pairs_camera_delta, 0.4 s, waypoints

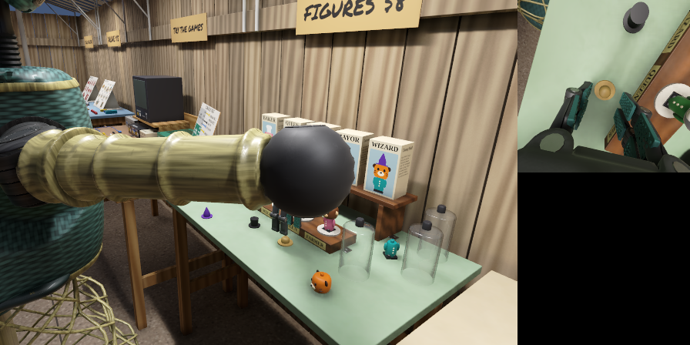R 80 144 964, -1 95 31, 69 -22 69, 49. Base. Camera 505, 2 -95 -32

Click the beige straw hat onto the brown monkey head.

position x=-1 y=+39 z=+16 | base forward=+0 left=+0 turn_left=+0.0
